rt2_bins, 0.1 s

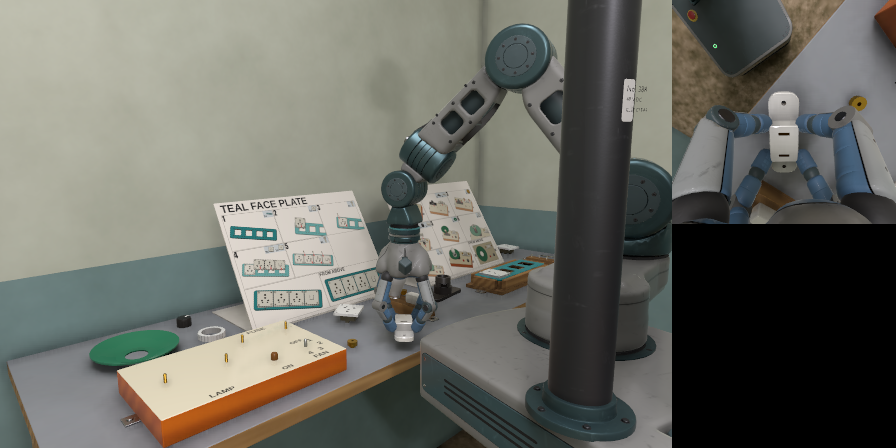R 419 38 43, 1 0 -100, 98 22 1, 47, tips 0 -33 156, 33 0 156, 0 33 156, -32 0 156. Base. Camera -325 524 374, 90 -41 -15, -42 -91 -2

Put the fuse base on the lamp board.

0 130 142 136 132 117 118 205 128 128 128 128 128 128 128 128 128 128 128 128 128 128 128
